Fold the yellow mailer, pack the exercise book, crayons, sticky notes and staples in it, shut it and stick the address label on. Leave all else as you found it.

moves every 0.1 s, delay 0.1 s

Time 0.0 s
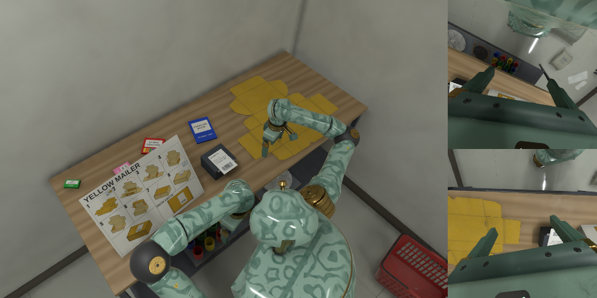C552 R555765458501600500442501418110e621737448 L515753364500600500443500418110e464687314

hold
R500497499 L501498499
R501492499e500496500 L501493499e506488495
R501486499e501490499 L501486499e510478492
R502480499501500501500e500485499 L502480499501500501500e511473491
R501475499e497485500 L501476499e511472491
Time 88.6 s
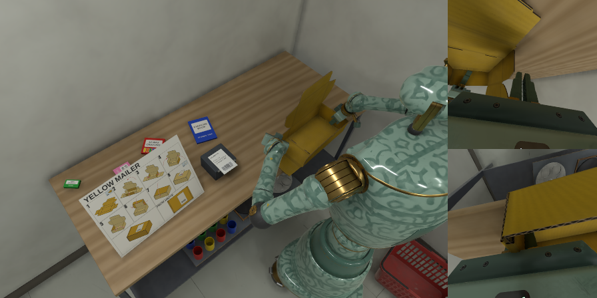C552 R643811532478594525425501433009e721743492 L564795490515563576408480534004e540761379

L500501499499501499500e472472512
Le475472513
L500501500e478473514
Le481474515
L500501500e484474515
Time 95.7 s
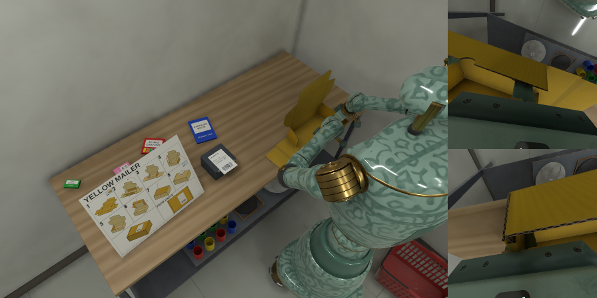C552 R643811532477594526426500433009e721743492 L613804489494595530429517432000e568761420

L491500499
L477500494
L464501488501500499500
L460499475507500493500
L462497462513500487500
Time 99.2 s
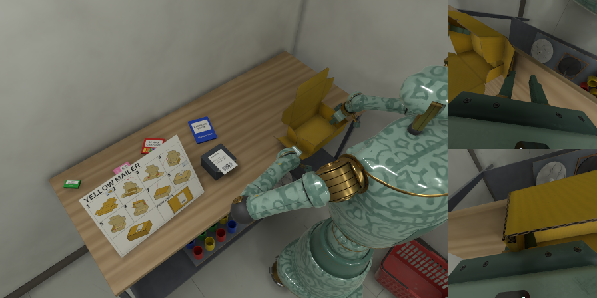C552 R643811532478594526424500435009e721743492 L579795464523580555439556444030e523744377

L509482525496500504515
L511485526497500504500e508500540
L514489527497499503510
L515492527498499502500
L516494527497500503500
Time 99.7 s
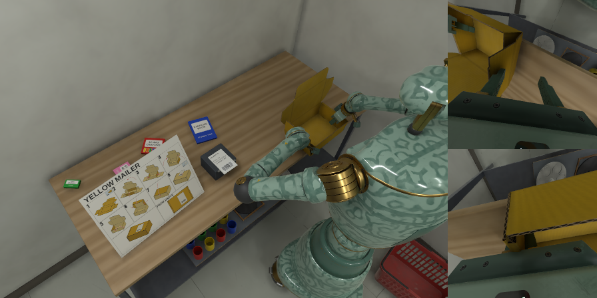C552 R643811532479594526425501434009e721743493 L585786477517585550435547440069e526745397

L516497526496500505500
L516501525495500506500
L516508524496500504500
L515514522499500502503
L514520519503499499500
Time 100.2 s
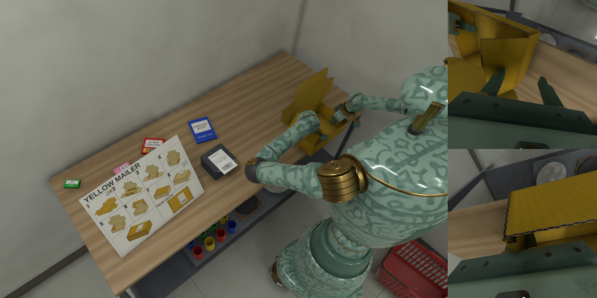C552 R643811532479594525424501435009e720743493 L593786490510590543432538438069e537745416

L513524514504498498500
L511523510500499504500
L509519507494499510500
L505511505494499509500
hold
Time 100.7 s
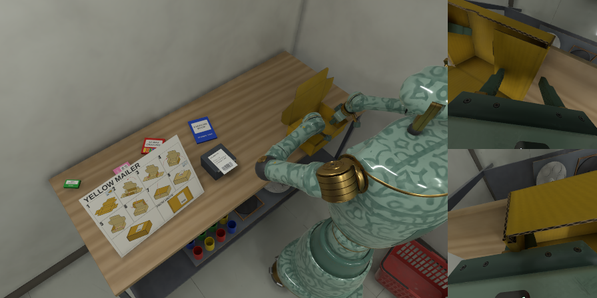C552 R643811532478594526425501434009e721743492 L599797497505591542431533436072e547749422

hold
L499500500500500500487
hold
hold
hold
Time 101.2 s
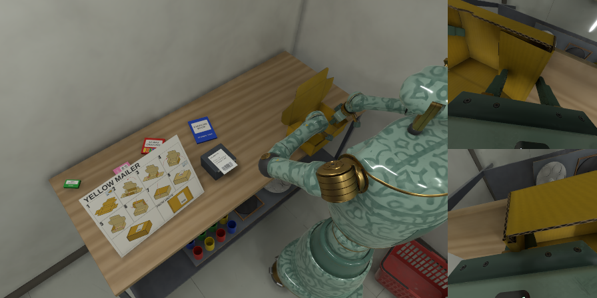C552 R643811532478594526425501434009e721743493 L600798497501592540430529435060e549749424

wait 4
L499502501
hold
hold
hold
L495508505495501508500
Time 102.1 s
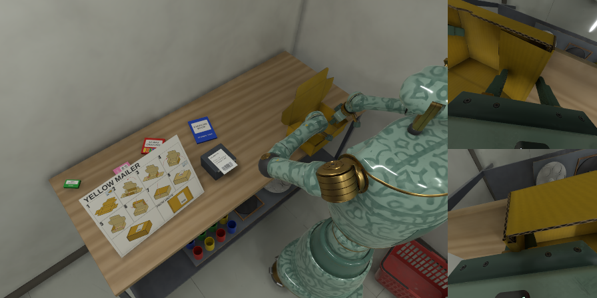C552 R643811532478594526425501434009e721743493 L599798498501592540430529435059e549749423

L490516508490502516494
L487520507490501518500
L486522503493500516482
L491521499496499510500
L496519498
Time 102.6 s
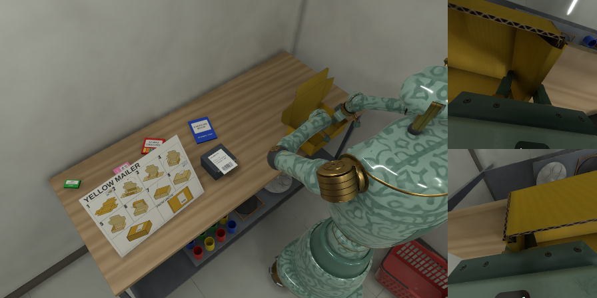C552 R643811532479594525425501434009e720743493 L594807500479594527425502434037e557747431

L496511500500500502500e500500500
L493502501500500501486
L492497501
L492496499500500500490
L494496499500500501490
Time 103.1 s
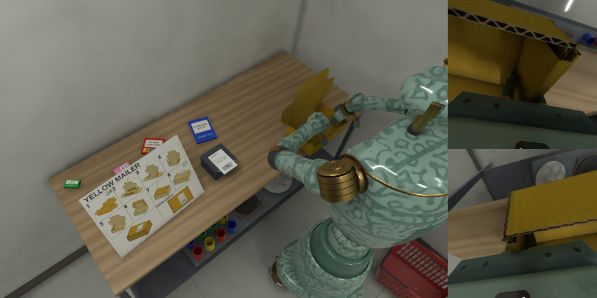C552 R643811532478594526424500435009e721743492 L592810499477594527425501434020e558748431

L496497499500500501491
L497498500500500501492
L499497501500500500495
L500496501501500499495
L500497501
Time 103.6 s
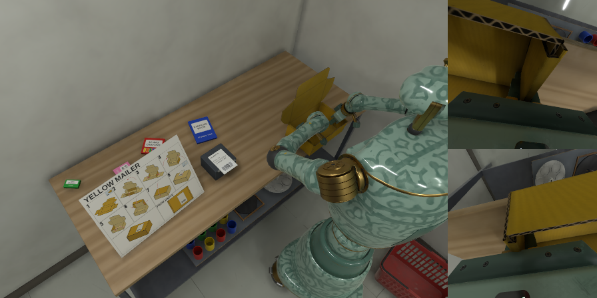C552 R643811532477594526424500435009e721743492 L590809499475594526425498434009e557747431

hold
hold
L500501501502500498509
L500508501
L500512501
L500512501500500499509
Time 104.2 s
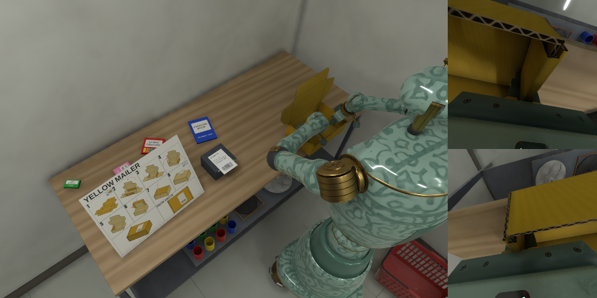C552 R643811532478594526424501435009e720743493 L590810499476593527425500434010e557748430

L500511500
hold
L500510500
L500511501
hold
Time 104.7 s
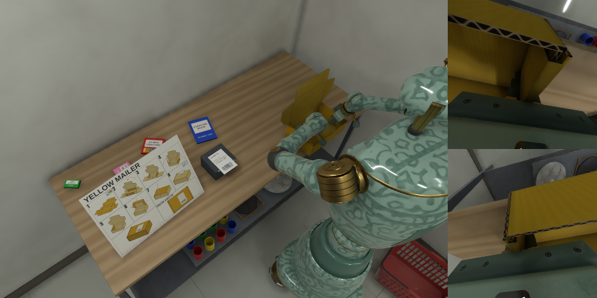C552 R643812532479594525424500435009e720743493 L590811499477594525425500434010e558748430

hold
hold
L499511501
hold
hold
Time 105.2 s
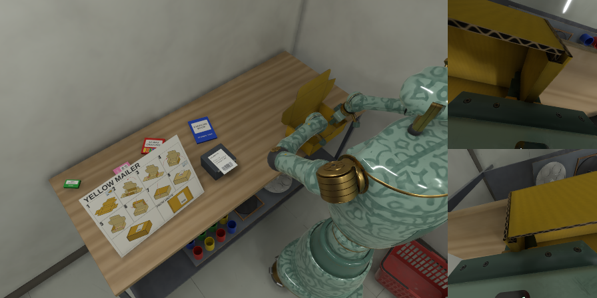C552 R643811532479594525424500435009e720743493 L591812499478594525425500434010e558748430

R500503500502499502507 L499506501502500501507
R499501500 L498501501
R491500497502502502500 L488499504503503501500
R482499495502506502500 L476498507503506501500
R476499492501508501500 L467499509502508500507
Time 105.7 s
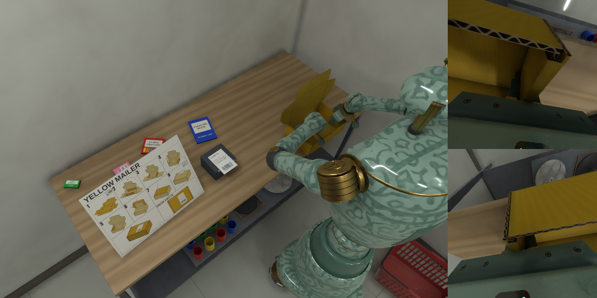C552 R641811531479594527422500437009e720744493 L588811499478594527422499437009e556748430

R474499492500508500500 L465499510501508500500
R474500492500508500500 L466500510501508500500
R475500492500508501500 L467499510501508500500
R477500492500507501500 L470500509501507500500
R481501493500505500500 L475500508501506500500
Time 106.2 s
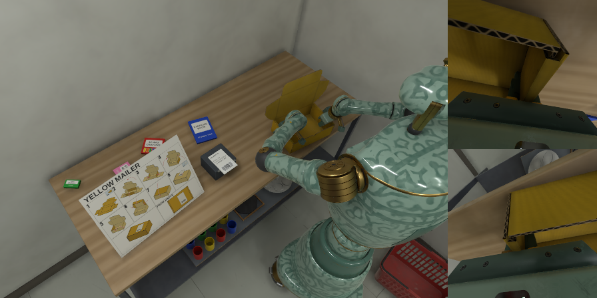C552 R627811527483594530413500451009e707749492 L570811504482594530413499450009e546744426

R489501496500503500500 L485500505
R496501498501500501523 L494500502501501500523
hold
hold
R502502500500500500500 L500500500501499500500
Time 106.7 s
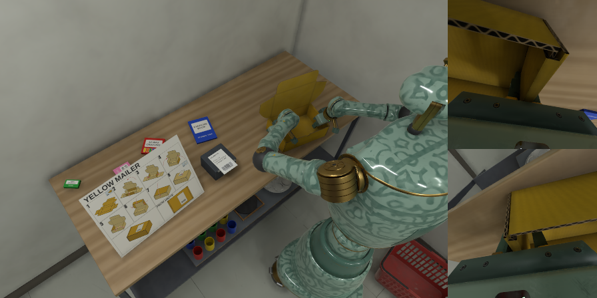C552 R623811526484594531411500454032e702751492 L564811505484594531411499455009e543742425

hold
hold
R501501500
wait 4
L502500499
hold
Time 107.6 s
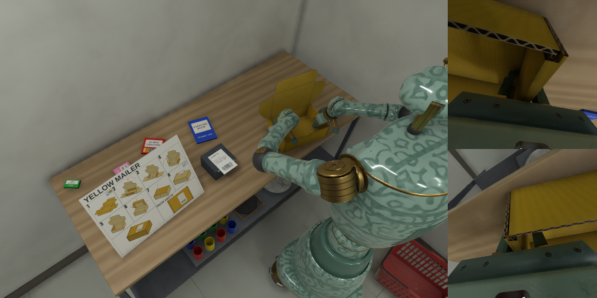C552 R623811526484594531411500454032e702751492 L564811505484594531411500454032e543742425

hold
hold
R503492498 L500492500499500499500e497493502
R505480496 L500482500
R505462493 L501467497499500500500
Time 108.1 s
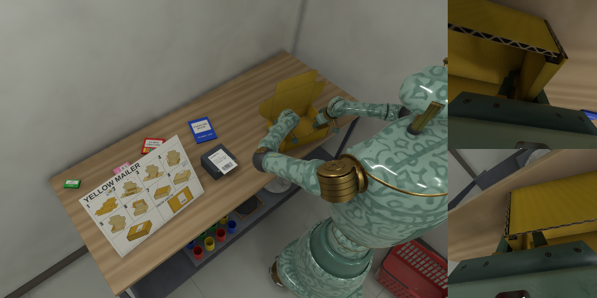C552 R623810525484594531411500454032e702750492 L565810505484594531411500454032e543742425

R506450490500499499509 L503456492499500500500
R514445490501492497500 L509452482
R524447492501485494522 L514454471
R533452494501478491500 L520461460
R538456496501472489524 L523468453e483485492
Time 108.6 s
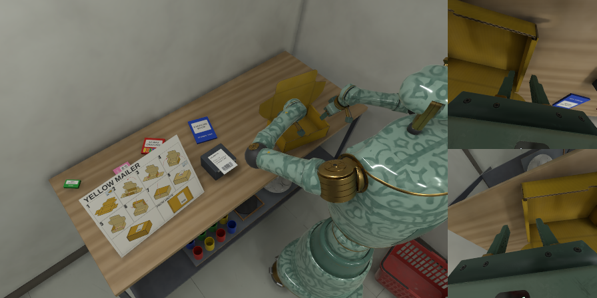C552 R630785521484594531417504445059e710741497 L568788499485594530411500454032e535734423

R541456496501469488500 L524472451
R542454496501469488523 L524473453
R542452496501469489500 L520476460498500500500
R542452496501469489503 L514482469
R542452495501469489500 L508490482
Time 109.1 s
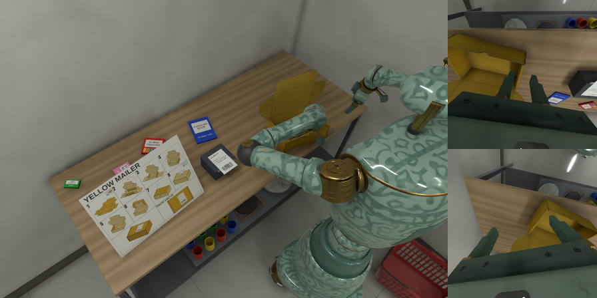C552 R651761520487596526459519411106e728723500 L581772476485594531411500454032e528726421

R540454495500470490500
R534460496500474492500
R527469497500480494500
R516482498500488496500
hold
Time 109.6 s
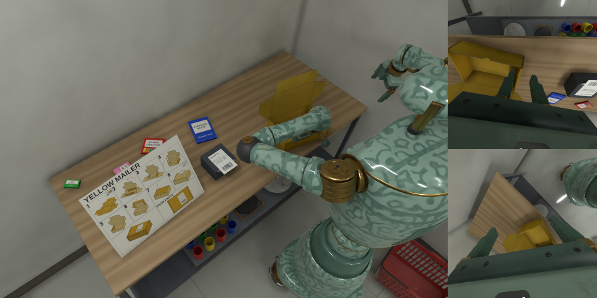C552 R670739518490597522510523403109e743707494 L583770471485594530411500454032e527723422

hold
hold
hold
B501504503
B503512509
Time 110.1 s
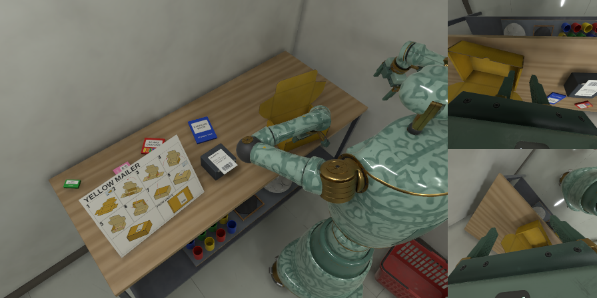C552 R671737518491597522514523404109e744706493 L583770471485594530411500454032e527723422

B506522516
B508531523
B510539528
L499500499 B511546533
B512552538
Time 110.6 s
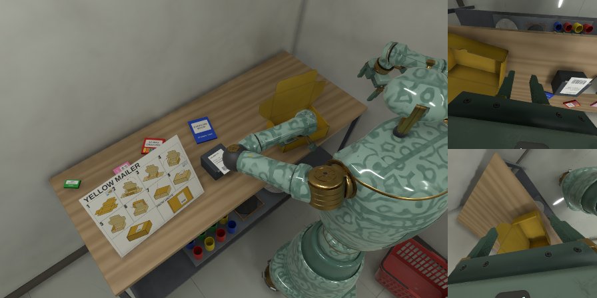C552 R650737516489597521520523405109e724706496 L565770464483594528414500448032e513723411

B513558543
B514562546
B515566548
B516568550
B516569551
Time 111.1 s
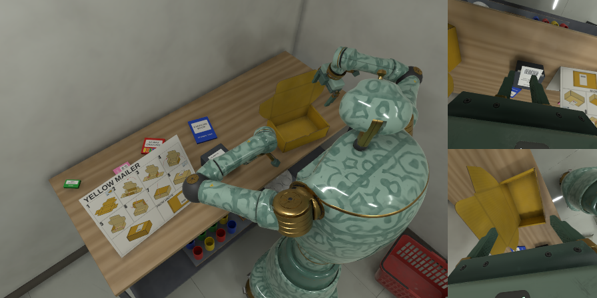C552 R599737506486597519535523409109e676706498 L524770440478594525424500435032e481723379

R500499499 B515568550
B515566548
B515564547
B514560544
B512554540
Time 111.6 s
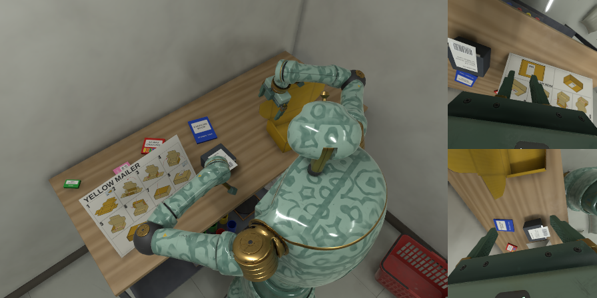C552 R544737484483597516551523417109e621706490 L482770405474594521437500422032e451723338

B511548535
B510541530
B509533524
B507525518
B504516512
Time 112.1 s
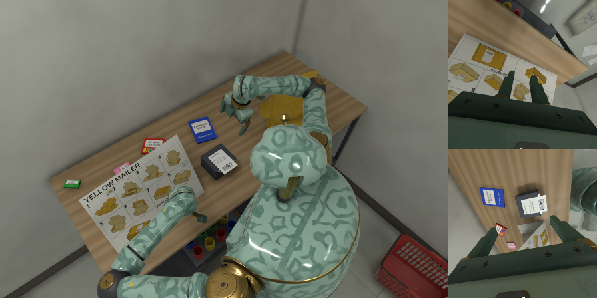C552 R510737463481597514561523424109e585706479 L458770377472594518447500415032e436723307

hold
hold
hold
hold
hold
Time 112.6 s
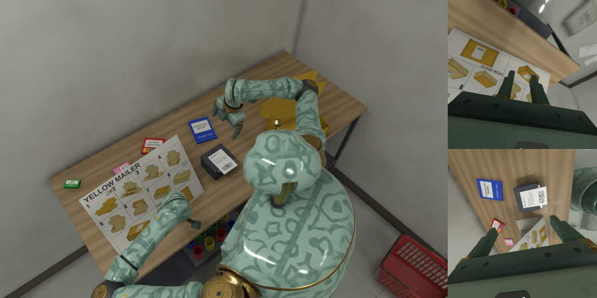C552 R505737460481597513563523426109e579706477 L455770373471594517449500414032e434723301

hold
hold
hold
hold
hold
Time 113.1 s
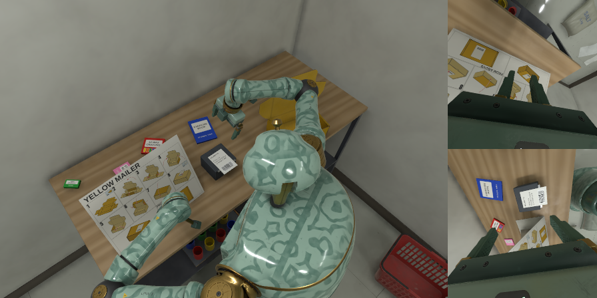C552 R505737459481597514563523426109e579706477 L455770373471594517449500414032e434723301

R500501500 L500501500
R500507500e501503501 L500507500e495495502
R500515500e501509502 L500515500e491495505
R500522500e501515502 L500522499e490501506
R500527500e501518502 L500526500e492508506
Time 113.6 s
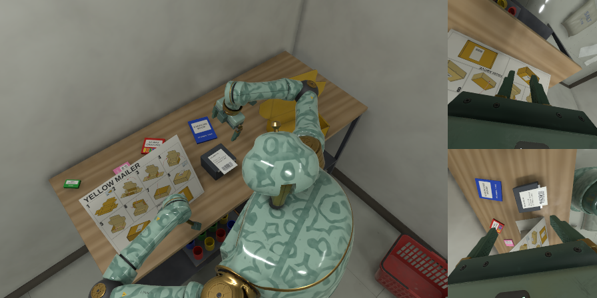C552 R505741459481597514563523426109e580708477 L455773373471594517449500414032e432722302

R500525500e500519502 L500525500499500499500e493510506
R501521500e500518502 L500521499e493510505
R500520500e499518502 L500520499500500500500e493511505
R500521499e499518502 L501521499e493511506
R500519499e499518502 L500519500e493510507
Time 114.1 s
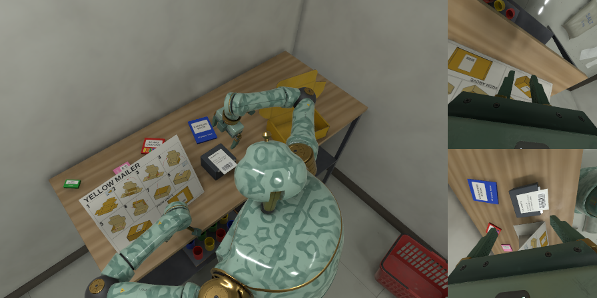C552 R504754459481597514563523426109e580718478 L455786373472595517449500414032e428728305

R501518500e499518502 L500518500e493508507
R501517500e499518502 L501517499e493506508
R501512499e498516503 L501512499e492501509
Re499509502 Le495494507
hold
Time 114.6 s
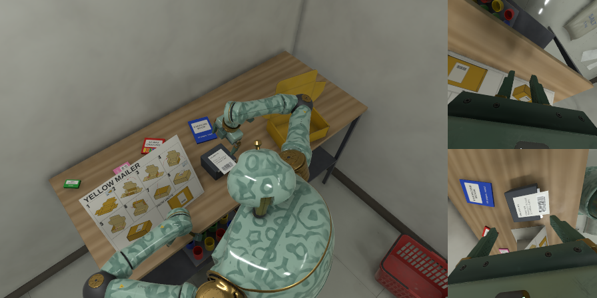C552 R504763459481597514563523426109e580728479 L455796373472594517449500414032e424731309

hold
hold
R500501500
R499501502500499499500
R491505510503493497500
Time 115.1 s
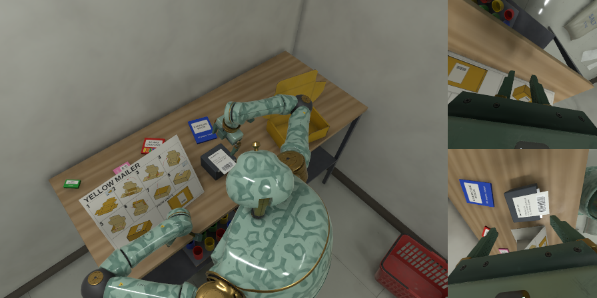C552 R505763459481597514563523426109e580728479 L455796373472594517449500414032e424730310

R480510521505486495500
R471515531507480494500
R467519537508476493500
R467522540508475492500
R468524542507474492500
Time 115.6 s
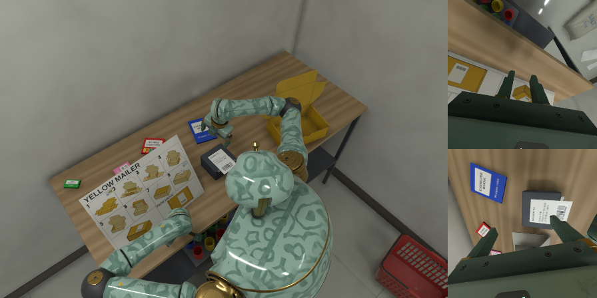C552 R493770471486597518583521448109e569734481 L455796373472594517449500414032e424730310

R472526544506474493500
R477528544506473493500
R481530544505473494500
R483531543505473494500
R490533543504474494500
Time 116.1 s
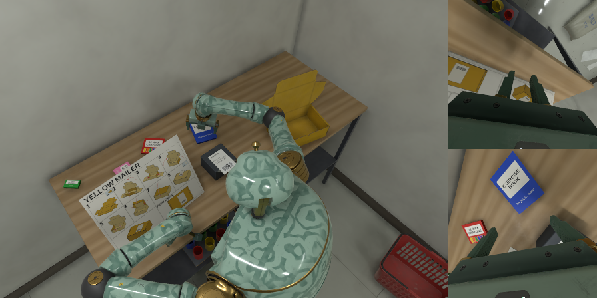C552 R479784494491597521599510495109e555747478 L455796373472594517449500414032e424730310

R498533542504475495500
R504529535503479496500
R506521526503485498500
R504511515502492499500
hold
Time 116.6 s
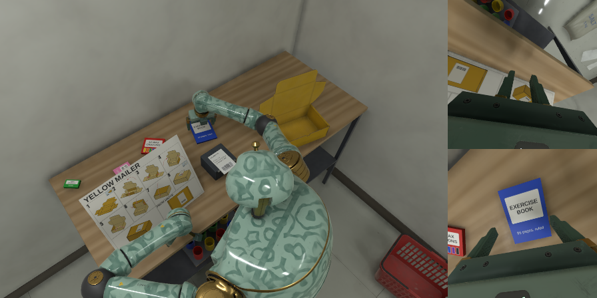C552 R478801513492597521594500535109e550754475 L455796373472594517449500414032e424730310

hold
hold
hold
hold
R502510502
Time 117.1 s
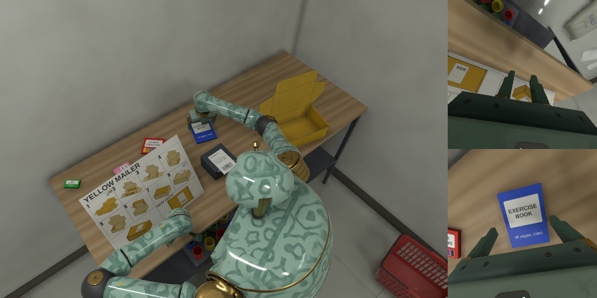C552 R478801515491597522593500537109e550754475 L455796373472594517449500414032e424730310

R504519504
R503521503
R502516502
R501513500
R500511500
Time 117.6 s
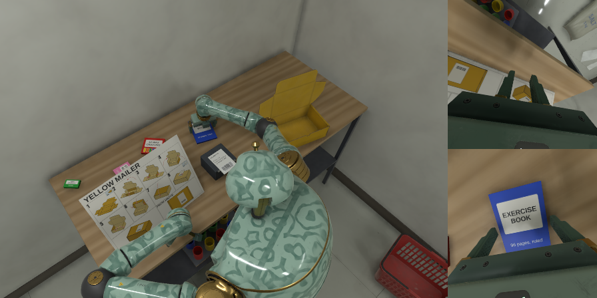C552 R480810516492597522593500537109e550757474 L455796373472594517449500414032e424730310

R500507500
hold
hold
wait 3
R501499499
hold
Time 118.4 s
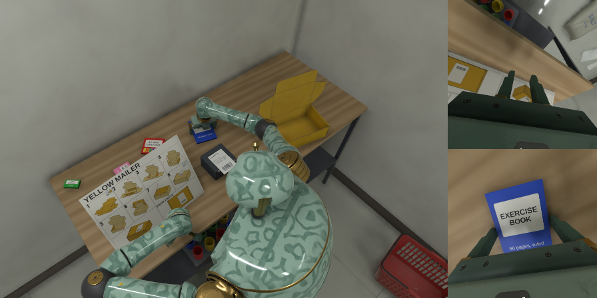C552 R479813516491597522593500537109e550758474 L455796373472594517449500414032e424730310

hold
R500499500
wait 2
R500499499e498509495
Re495517490
R500500499e493520488
Re492519487
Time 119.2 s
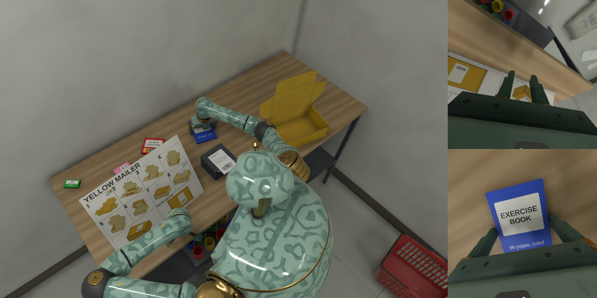C552 R479812516491597522593500537109e549761472 L455796373472594517449500414032e424730310

Re490519486
R500499500501499500500e488518485
Re488516485
hold
hold
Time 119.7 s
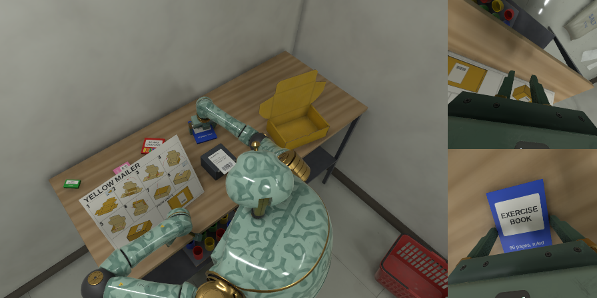C552 R480812516491597522593500538109e543771464 L455796373472594517449500414032e424730310

hold
R500499500500501500497
hold
R500500500500500500497
hold
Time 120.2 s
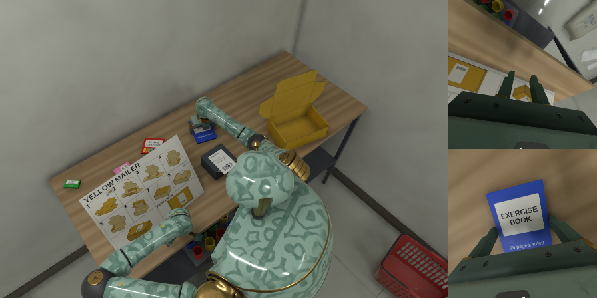C552 R480812516492597522593500537106e543771464 L455796373472594517449500414032e424730310

R500500500500500500497
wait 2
R501493499
R501483499
R503469497500500501500
R505456493500502501500e499496503
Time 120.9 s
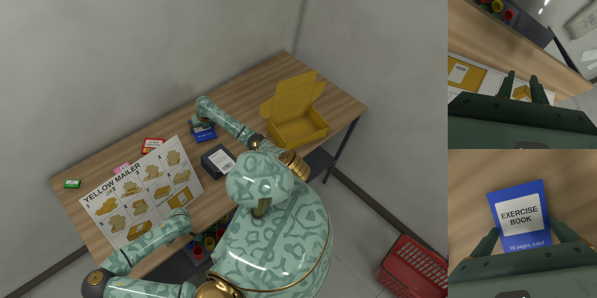C552 R480809516492597522593500537103e543771464 L455796373472594517449500414032e424730310

R511449488499507503500
R518446483497513506500e517490511
R529452478496519508500e545475523
R540462473494522508500e568461528
R549476469493522506500e575460519
